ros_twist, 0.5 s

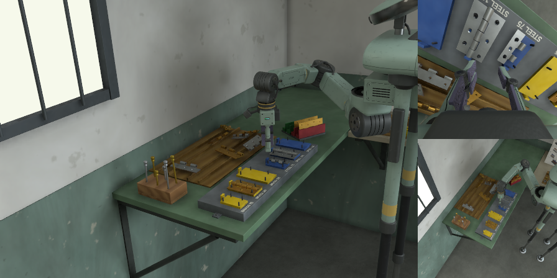R 563 115 88, 0 -4 -100, -49 87 -3, 46. Base. Camera -169 1510 768, 54 -75 -38, -83 -56 -6

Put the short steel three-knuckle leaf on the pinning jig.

twist: {linear: {x: 0.151, y: -0.103, z: -0.006}, angular: {x: -0.07, y: 0.13, z: 1.81}}
gripper: {position: 0.046}
cmd_vel: {linear: {x: 0.000, y: 0.000}, angular: {z: 0.000}}
